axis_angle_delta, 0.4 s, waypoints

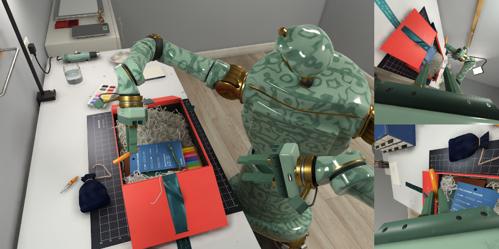R 580 -374 184, 49 28 -82, -39 -77 -50, 11. L 556 -52 263, 3 -90 -43, -15 -43 89, 36. Camera 988 28 774, -65 -36 -67, -48 88 0

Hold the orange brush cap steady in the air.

right position: 0.5 9.9 1.8; rotation: 0.75 -0.42 0.52 13.0; gripper: 0.0
left position: 4.5 -5.4 -0.9; rotation: 0.97 0.24 0.04 1.6
